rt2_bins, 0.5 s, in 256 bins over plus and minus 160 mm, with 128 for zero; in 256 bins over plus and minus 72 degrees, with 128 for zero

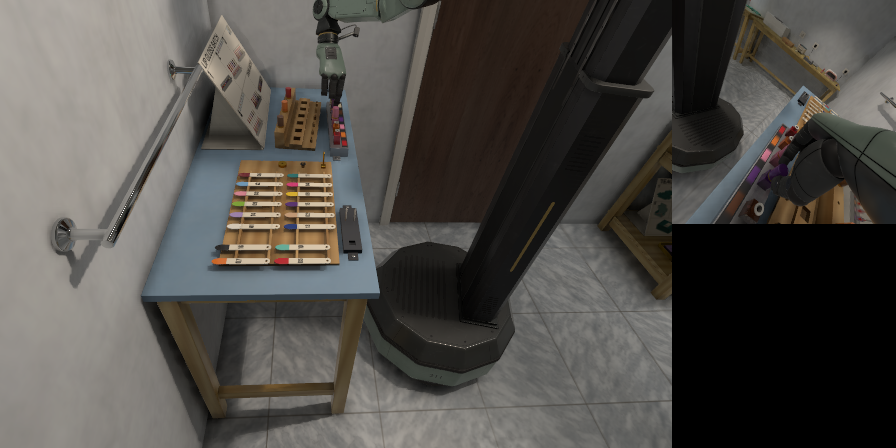R 512 -206 863, -1 -1 -100, -32 95 0, 6, tips 19 38 149, 21 75 150, 8 52 90, -13 49 80. Base. Camera 328 937 1415, 9 -71 -69, -98 -18 6

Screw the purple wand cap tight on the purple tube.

0 129 127 128 128 127 40 255 129 139 126 130 120 125 128 128 122 128 128 124 128 128 128
